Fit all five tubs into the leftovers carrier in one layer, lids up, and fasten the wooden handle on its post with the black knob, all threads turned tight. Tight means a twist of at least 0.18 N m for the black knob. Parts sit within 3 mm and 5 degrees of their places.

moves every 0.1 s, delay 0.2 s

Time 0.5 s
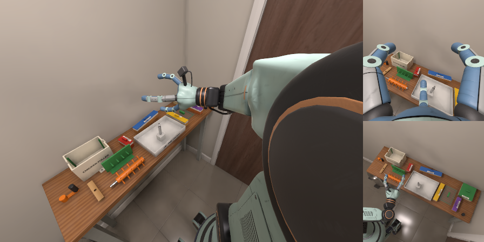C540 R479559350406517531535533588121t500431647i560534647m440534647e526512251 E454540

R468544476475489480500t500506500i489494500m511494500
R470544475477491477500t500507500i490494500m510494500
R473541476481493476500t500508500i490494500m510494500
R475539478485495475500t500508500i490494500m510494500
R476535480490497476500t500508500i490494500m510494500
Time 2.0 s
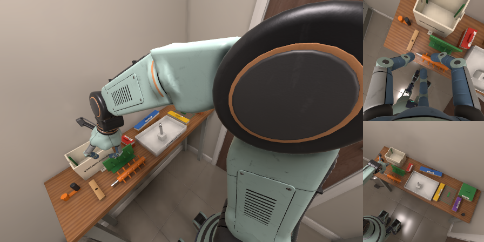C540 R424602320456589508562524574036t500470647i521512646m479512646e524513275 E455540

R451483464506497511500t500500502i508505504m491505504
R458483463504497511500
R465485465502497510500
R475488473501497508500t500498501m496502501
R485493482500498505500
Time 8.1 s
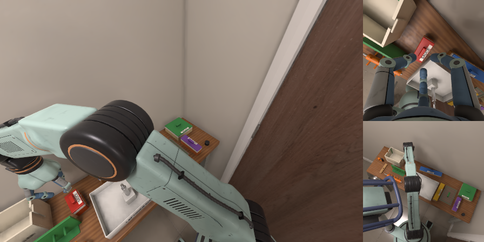C540 R388627297496600497561505579034t500475647i522513647m478513646e475540282 E455540

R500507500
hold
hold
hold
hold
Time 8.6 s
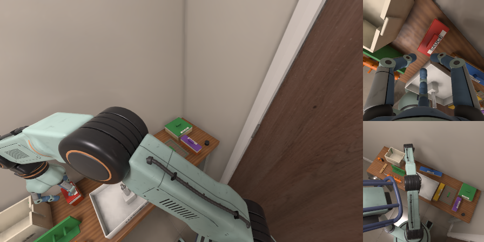C540 R388633297498600497561504579034t500475647i522513647m478513646e471544283 E455540

hold
R499499500502500499500t500502499i497498499m503498499
R498499501504500498500t500507498i491495497m508495497
R496500502507500495500t500503499i496497498m503498499
R495500503509501493500t500507498i492495496m508496497
R493500503511501491500t500498502i504502502m497502502
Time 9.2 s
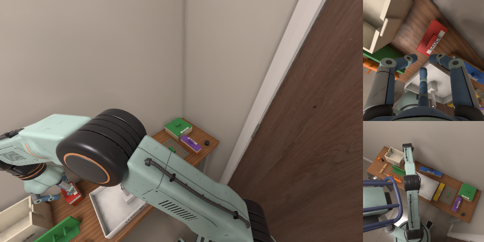C540 R387632297500600501561499579025t500478645i517510645m482510645e470545282 E455540

R493500503512500491500
R494501502511500492500t500496502
R496500502509500494500
R497500502506500496500
R498500501503500497500
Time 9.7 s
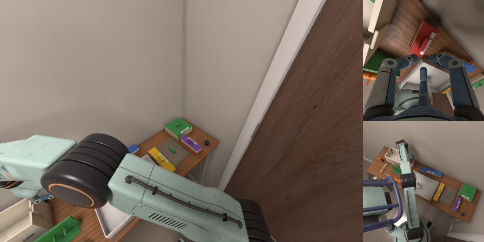C540 R384632299516597520560474576029t500477647i519511647m481511646e461556278 E455540

hold
hold
hold
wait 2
R498502502
R495504503501499500500
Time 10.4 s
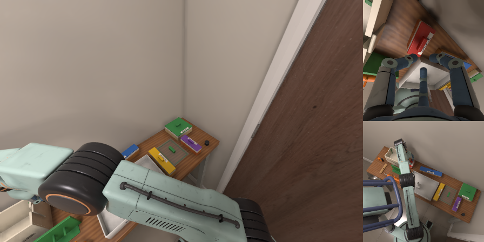C540 R384632300519595524559469575029t500477647i520511647m480511647e458560276 E455540

R492506504
R490507505
R492506505
R495504503
hold
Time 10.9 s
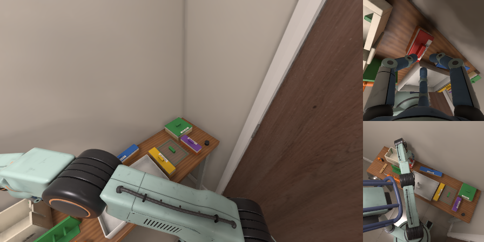C540 R380635302519595525558469575029t500477647i520511647m480511647e455566276 E455540

hold
hold
R499502501
R499504502498502497500
R499506502497502496500
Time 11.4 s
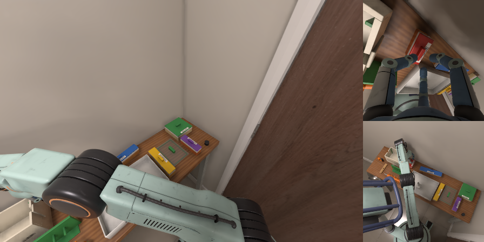C540 R379635302516595526558469576029t500477647i520511647m480511647e455566276 E455540

R499500501500500499500
hold
hold
hold
R501502500
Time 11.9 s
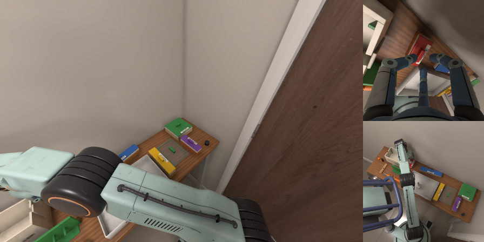C540 R379635302514595527557470576029t500477647i520511647m480511647e456564276 E455540

hold
R501499500t500497500i502501500m498501500
R502492499500501499500
R504480496i502501500m498501500
R508466492
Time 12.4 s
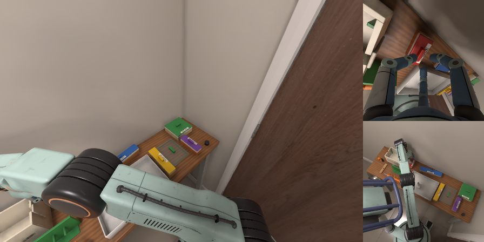C540 R379635302516595526557469576031t500476647i520512647m480512647e455566276 E455540

R509462492498496499500
R506474495496486497500
R502488498494477494500
R499496500493472493500
R499499501493471494500
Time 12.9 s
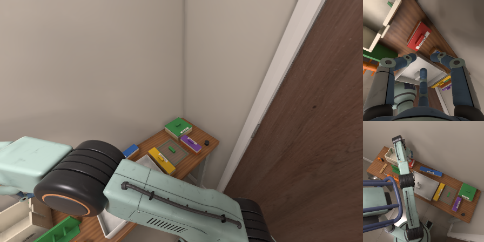C540 R382620299515596525545471584035t500474647i522512647m478513647e459558275 E455540

R499499501493471495500
R499499501494471495500
R499500501494471495500
R499500501494471495500
R499500501494471496500
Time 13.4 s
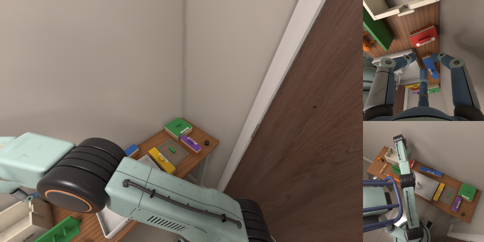C540 R381619299513597521491480598035t500474647i522512647m478513647e460557276 E455540

R499500501493471496500
R499500501494471496500
R499500501494470496500
R499500501494470496500
R499500502495471497500
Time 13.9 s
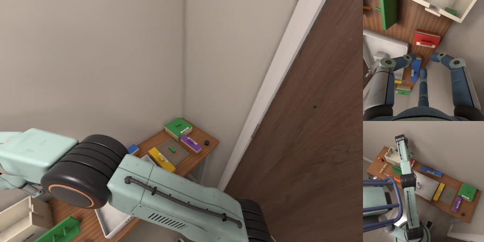C540 R381619300511598517439493579035t500474647i522512647m478513647e460557278 E455540

R498500501495470497500
R499500501495470497500
R499500501495470498500
R499500502495470498500
R499500501495470498500
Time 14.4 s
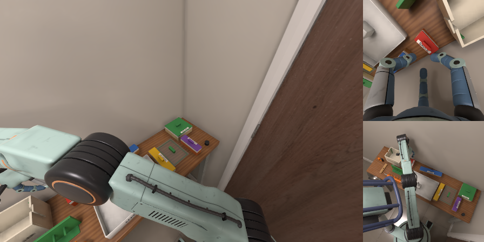C540 R380619300509599513406504534035t500474647i522512647m478513647e461557279 E455540

R499500501495471498500
R499500501495470499500
R499500501496470499500
R499500501496470499500
R499501501496470499500
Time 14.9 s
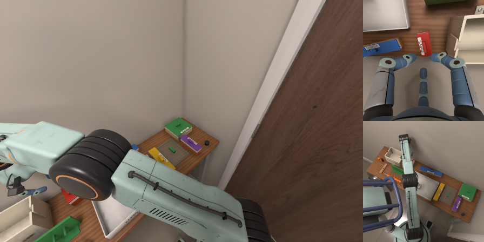C540 R380619301506600508403508477035t500474647i522512647m478513647e461556281 E455540

R499501501496470500500
R499504501496472500500
R499512501497476500500
R499521501498482500500
R500529500499491500500
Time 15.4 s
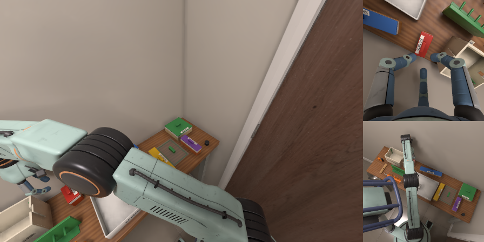C540 R379621301504600504429506430035t500474647i522512647m478513647e462556282 E455540

R500530500
R500521500
R500513500
hold
hold
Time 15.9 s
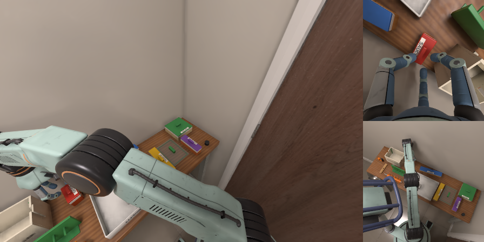C540 R379633301504600503438505421035t500474647i522512647m478513647e461558283 E455540

hold
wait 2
R500506500500500501500
R501512499500499502500
R501516500
R500518501
